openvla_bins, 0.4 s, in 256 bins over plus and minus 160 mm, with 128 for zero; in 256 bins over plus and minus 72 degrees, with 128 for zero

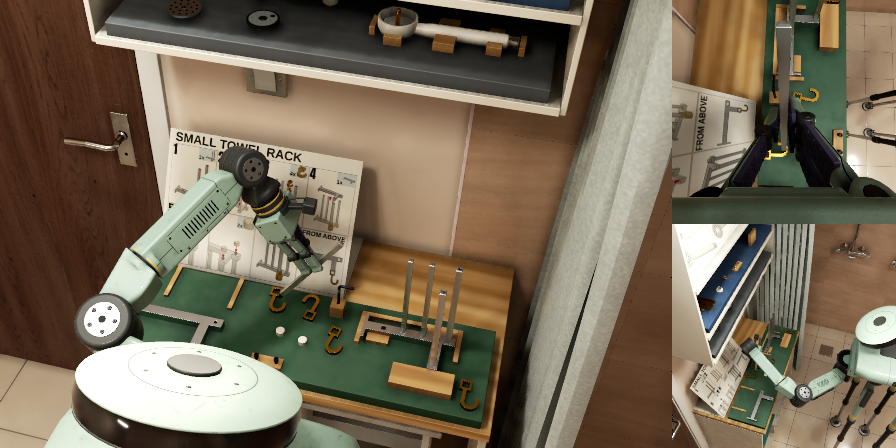R -49 73 1643, 47 71 52, -21 66 -72, 9. Base. Camera 1375, 1 -72 -69

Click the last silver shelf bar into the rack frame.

204 144 107 118 163 94 0 128 128 128
